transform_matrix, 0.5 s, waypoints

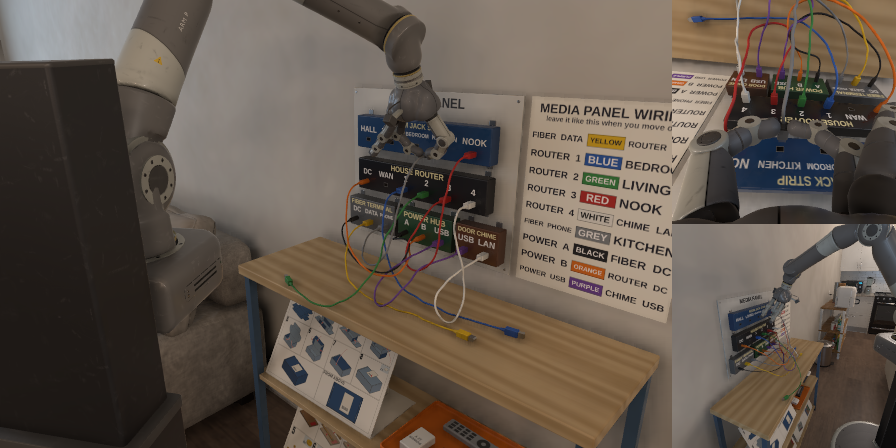R 610 -383 340, 32 -18 -93, 51 86 1, 8, tips 0 -17 159, 30 123 158, 0 14 160, -30 124 157. Base. Camera -561 -465 582, 92 23 -33, 23 -97 -3
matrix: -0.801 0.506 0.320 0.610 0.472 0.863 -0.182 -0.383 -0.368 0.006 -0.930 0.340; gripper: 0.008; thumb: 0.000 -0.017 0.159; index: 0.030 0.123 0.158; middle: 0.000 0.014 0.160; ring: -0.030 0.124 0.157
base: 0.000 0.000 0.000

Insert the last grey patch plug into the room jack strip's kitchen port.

matrix: -0.795 0.509 0.330 0.612 0.473 0.861 -0.187 -0.385 -0.379 0.007 -0.925 0.341; gripper: 0.000; thumb: 0.000 0.000 0.148; index: 0.030 0.126 0.155; middle: 0.000 -0.011 0.143; ring: -0.030 0.126 0.156
